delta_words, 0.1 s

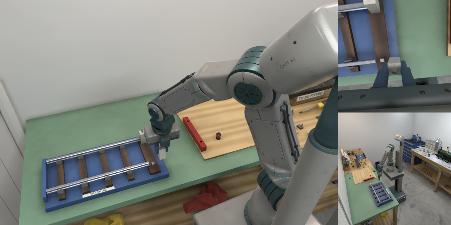R -36 733 698, -4 99 17, 95 -1 31, 23. Camera 846, -1 63 78, 100 1 0

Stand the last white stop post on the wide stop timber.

R left 28 down 6 near 10 ccw 2 tipleft 1 close 23
